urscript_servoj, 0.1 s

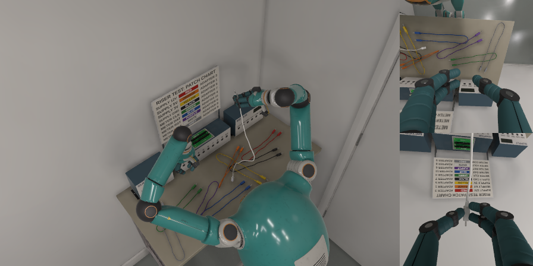R joints 157 64 -45 102 89 -115 -26, 374 -122 1438, 87 14 -48, -15 99 0, 6, tips 0 -11 145, 12 12 146, -12 10 146. L joints 145 75 -69 104 129 -114 -18, 369 187 1213, 5 0 -100, 0 100 0, 22, tips 0 20 145, 12 -19 147, -12 -19 147. Torso joints 412. Base. Camera -338 569 2305, 56 -38 -74, -62 -78 -8
servoj([2.7410, 1.1150, -0.7863, 1.7842, 1.5471, -2.0071, -0.4493]) # right
rq_move(244) # right
set_thumb([0.000, -0.011, 0.145]) # right
set_index([0.012, 0.012, 0.146]) # right
set_middle([-0.012, 0.010, 0.146]) # right
servoj([2.5243, 1.3117, -1.1973, 1.8189, 2.2570, -1.9910, -0.3160]) # left
rq_move(211) # left
set_thumb([0.000, 0.020, 0.145]) # left
set_index([0.012, -0.019, 0.147]) # left
set_middle([-0.012, -0.019, 0.147]) # left
set_torso([0.412])
set_base([0.000, 0.000, 0.0000])

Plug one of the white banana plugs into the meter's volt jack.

servoj([2.6851, 1.2632, -0.8259, 1.8273, 1.6765, -1.9902, -0.4883]) # right
rq_move(255) # right
set_thumb([0.000, 0.013, 0.131]) # right
set_index([0.012, -0.007, 0.137]) # right
set_middle([-0.012, -0.011, 0.135]) # right
servoj([2.5286, 1.3105, -1.1963, 1.8163, 2.2583, -1.9950, -0.3146]) # left
set_index([0.012, -0.019, 0.146]) # left
set_middle([-0.012, -0.019, 0.146]) # left
set_torso([0.411])
